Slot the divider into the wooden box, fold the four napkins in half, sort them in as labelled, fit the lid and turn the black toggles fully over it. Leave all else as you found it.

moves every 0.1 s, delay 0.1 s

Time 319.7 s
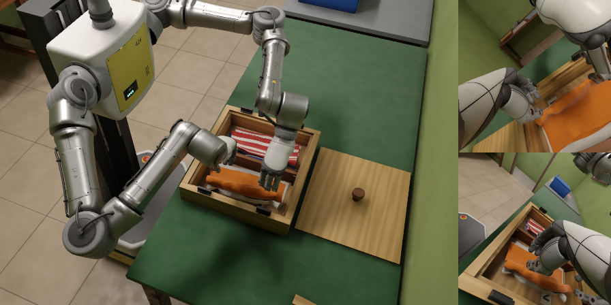C551 R497738429500600500538499593016t516534634i525566636m506568635r489568631e422711355 L533738415500600499537501593018t516467634i525431635m507432635r489431631e535679524

R506505512t501504500m500495500r500495500 L504505515t501497500i500505500m500505500r500504500
R505506512t500501500i500498500m500500499 L503506514t501497500i500505500r500504500
R504507511t500505498i499496499m500499499 L503507513t501497500m500502500r500504500
R503508510t500502500i500499500m500499500 L502507512i499501500
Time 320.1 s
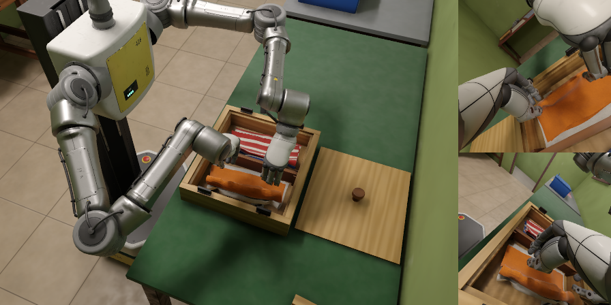C551 R500741433500600500538499593007t517539634i525561635m506562635r489562631e427714357 L535741420500600500537500593008t516462634i525437635m507438635r489436631e536680529

R503508509t500503499i500500499 L501508510t500494498i499503499m500503499
R504509507t500505499i500498500 L501509509t500499500i500501500m500501500
R503511507t500498501i500502501m500501501 L501511509t500499500i500501500e501504505
R503512507t500501500i499500500m500500499 L501512508t500496499i500503499m500501500
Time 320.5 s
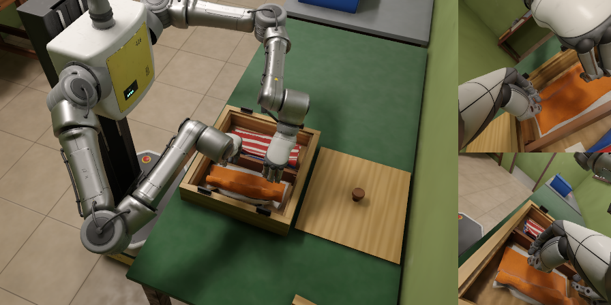C551 R502745436500600500537500593001t517543633i525559635m506561635r489561631e429717360 L536745424500600500537500593001t517458633i525440635m507441635r489439631e537682533

R502513506t499497501i500502500m500499500 L501513507t500502500i500499500m500499500
R501514504 L500514505t500502501
R500514502 L500516503i500498501
R499513500 L499516501
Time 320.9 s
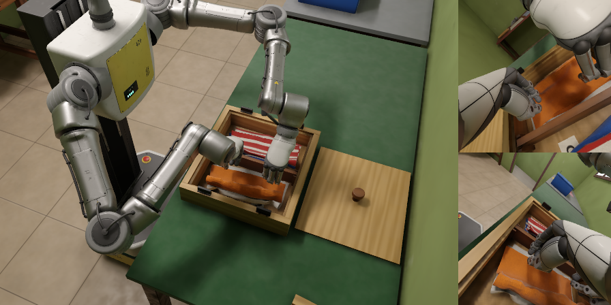C551 R503751439500600500538499593003t517541634i525560635m506561635r489561631e430721361 L537751427500600500537500593003t517459634i525440635m507440635r489439631e537685535

R498512498 L498514500
R498510497 L498511499
R497505496 L498506497499500500500
R496501494499499501500 L497501495498500500500
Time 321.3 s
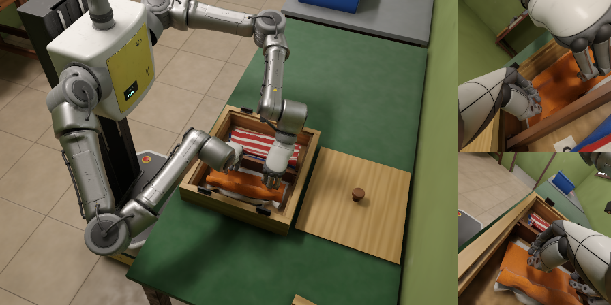C551 R503756437500600500537499593004t517541634i525561635m506561635r489561631e428724362 L537757427500600500537500593004t517460634i525439635m507439635r489439631e537689534

R495500491497499501500 L495499491497500501500
R495500489496500501500 L493499487497500501500
R494500488496500502500 L493499485496500501500
R494499488496500502500 L493498485496500502500
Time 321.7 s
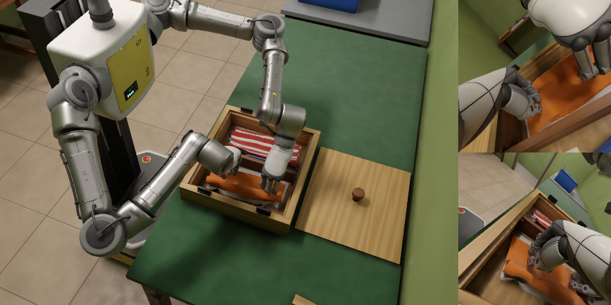C551 R501757433499600497537503593004t517541634i525561635m506561635r489561631e425722360 L535758422498600497537503593004t517460634i525440635m507439635r489439631e536691531

R495498489496500501500 L493498486496500502500e496505491
R495498489496500501500 L494498487496500501500e497503490
R494499489496500502500 L494498489496500501500
R495499490496500502500 L494498489496500501500
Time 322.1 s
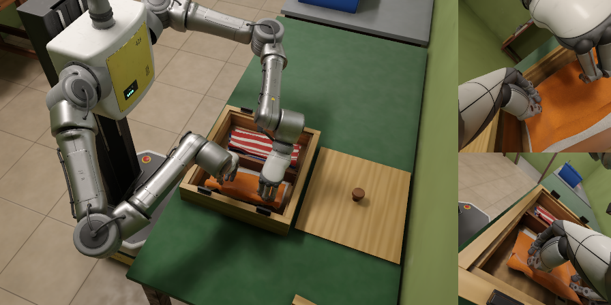C551 R499757428497600492537509593004t517541634i525561635m506561635r489561631e423718358 L532758415496600491537509592004t517460634i525439635m507439635r489439631e535693527

R497497492497500501500 L495496490496500501500
R496498494497500501500 L496498493497500501500
R497498496 L497499496
R498499498 L498499498499500500500
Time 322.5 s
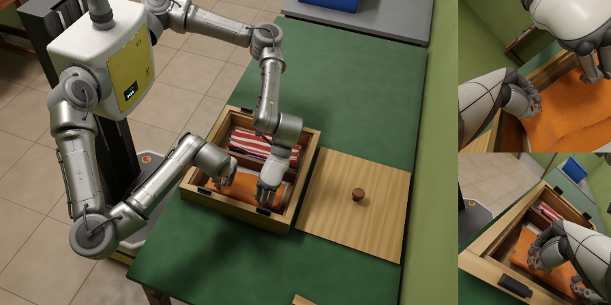C551 R497757423495599487537514592004t517541634i525561635m506561635r489561631e422716357 L530757410494599487537515592004t517460634i525440635m507439635r489439631e534695525

L498499500499500500500
L499499501
R500499501
hold
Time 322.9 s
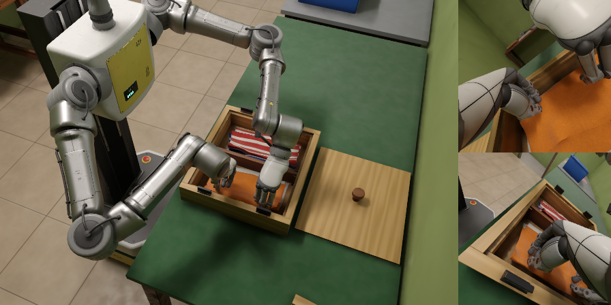C551 R497757422495599486536515592004t517541634i525561635m506561635r489561631e422716356 L530757409494599486537516592004t517460634i525440635m507439635r489439631e534696525

hold
L499499502
R500500502 L499500502
R500501503501500500500 L499501503501499499500
R500502503 L500502503503499499500
R501502503502501499500 L500502504503500498500
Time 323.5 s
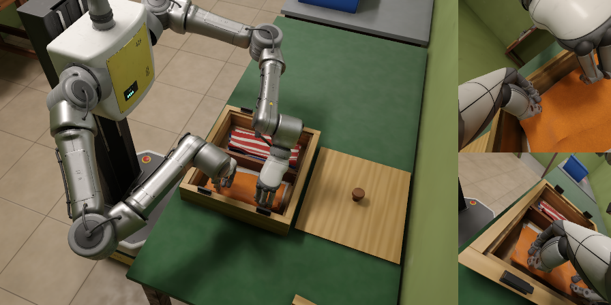C551 R497757423495599487537514592004t517541634i525561635m506561635r489561631e422716357 L530758410495599486536515592004t517460634i525440635m507439635r489439631e534696525

R501502504503501499500 L500502505504500498500
R501502505504500498500 L501502506504500498500
R501502506504500498500 L501502506504500498500
R501501505504500498500 L501501506504500498500
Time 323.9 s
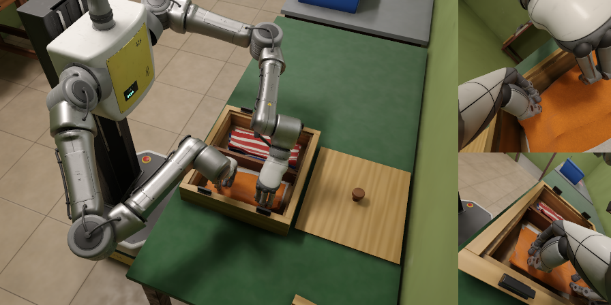C551 R498758424496600491537509592004t517540634i525561635m506561635r489561631e421718357 L530759412497600492537509593004t517460634i525440635m507439635r489439631e534694524

R501500505504500498500 L502500506504500499500
R501500504504500499500 L502500506503500499500
R501500504503500499500 L501500505503500499500
L500499505502500499500
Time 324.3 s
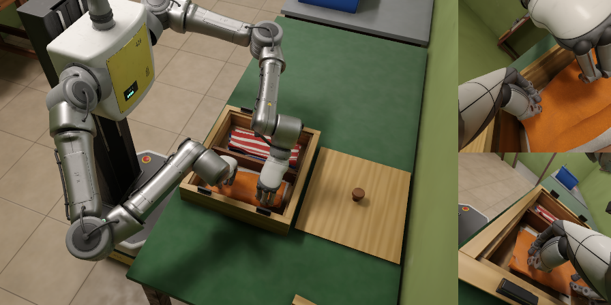C551 R498759426498600498538503593004t517540634i525561635m506561635r489561631e419720357 L532760414499600497537503593004t517460634i525439635m507439635r489439631e534692523

R499499503501500499500
L500499502
hold
hold
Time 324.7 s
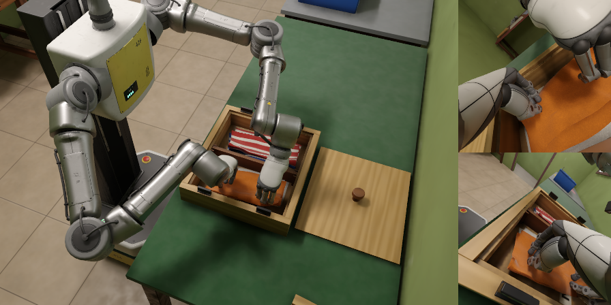C551 R498759427500600500538500593004t517540634i525561635m506561635r489561631e419721357 L532760415500600499537501593004t517460634i525439636m507439635r489439631e534691523

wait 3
R500500501 L499498502
R500501501 L499497501501500500500
R499502501 L500495501
R499502501500499500500 L500494501
R499502501 L499493502500501500500
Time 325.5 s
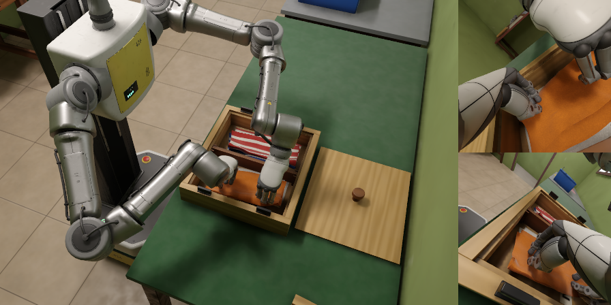C551 R499760427500600500538501593004t517540634i525561635m506561635r489561631e418721358 L532759415500600500537500593004t517460634i525439636m507439635r489439631e534691523

R500502502 L499493502
R500502503 L499494501
R501501504 L499494501
R502500506 L499494502
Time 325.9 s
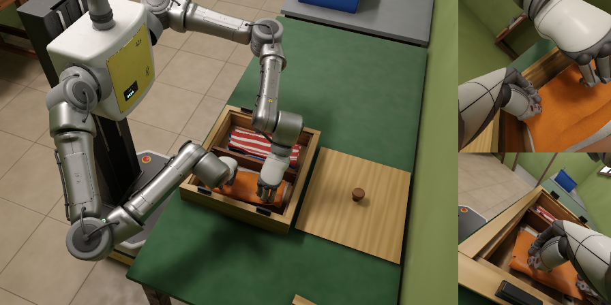C551 R499761427499600500537500593004t517540634i525561635m506561635r489561631e419722358 L532757415500600500538500593004t517460634i525439635m507439635r489439631e534690523

R502500507 L500494502
R502499508 L500494502
R502499508 L500495502
R501499507 L500496502
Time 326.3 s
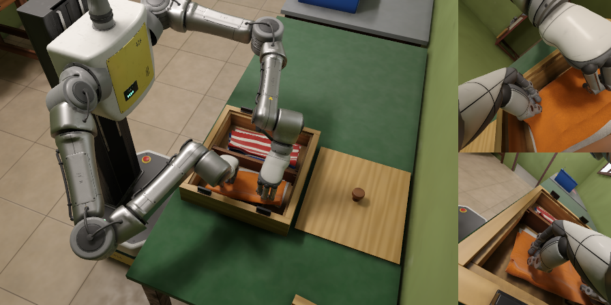C551 R500762429499600500537501593004t517540634i525561635m506561635r489561631e421723359 L532755415500600500538500593004t517460634i525439635m507439635r489439631e534689523

R501500505 Le499496499
hold
R500499502 L499498501
hold
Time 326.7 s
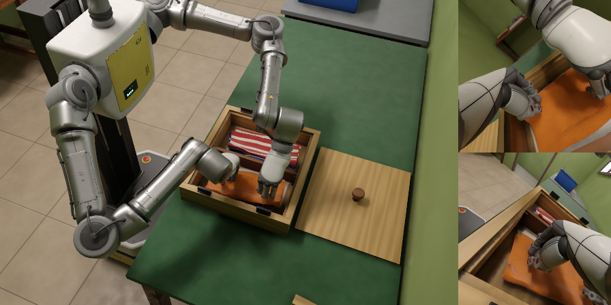C551 R500762431499600500537501593004t517540634i525561635m506561635r489561631e422723360 L532753415500600500538500593004t517460634i525439635m507439635r489439631e534687523

hold
hold
R499495501 L499495502
R499491501 L499490502
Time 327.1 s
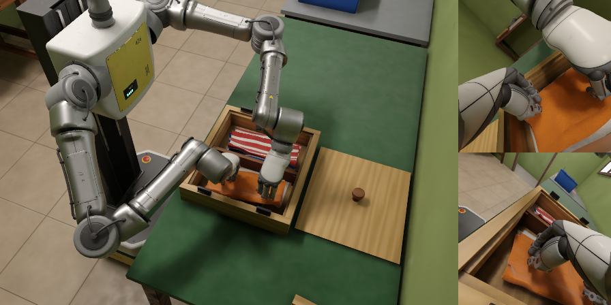C551 R500762431499600500537500593004t517540634i525561635m506561635r489561631e422723360 L532753415500600500538500593004t517460634i525439635m507439635r489439631e534687523

R499485501500501499500 L500483503
R499479501 L501477504
R499474502 L502473507500499499500
R500472502 L503472510
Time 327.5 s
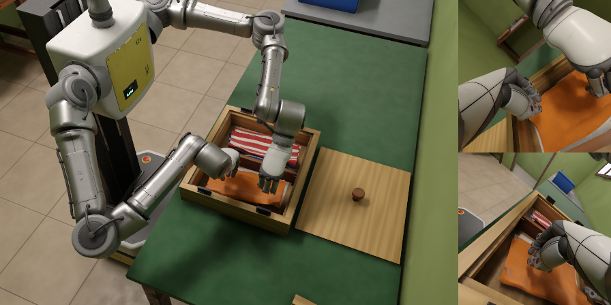C551 R500754431501600500538500593004t517540634i525561635m506561635r489561631e422720359 L533746416500600500537500593004t517460634i525439635m507439635r489439631e535683525

R503472502 L508474518
R505474503 L512478525e504488522
R507477503 L516480531e505491526
R509479503 L519483535e505494528
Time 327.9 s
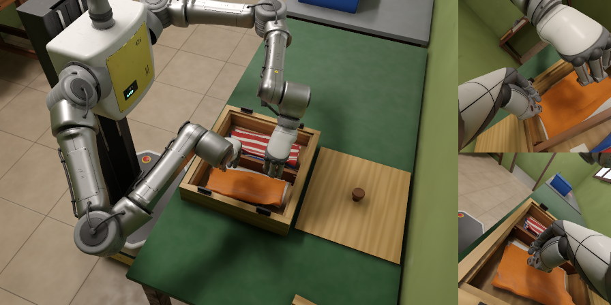C551 R502743432501600500538500593004t517540634i525561635m506561635r489561631e426714358 L537736425501600500537500593004t517460634i525439635m507439635r489439631e537677532

R510482504 L520487537e504496529
R511488504 L520491537e502497530
R513491503 L520494536500500501500e502500526
R515493503 L521495534e501501524
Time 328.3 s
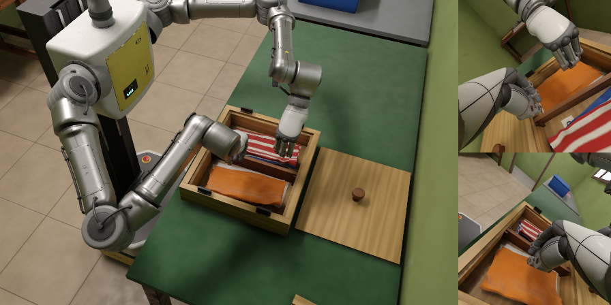C551 R507737433500600500538500593004t517540634i525561635m506561635r489561631e432710359 L546731440501600500537500593004t517460634i525439635m507439635r489439631e538674546

R519495503500501500500 L521496533
R521496503500502500500 L522496534
R524495503500503499500 L523497535
R526496503500503499500 L523497534
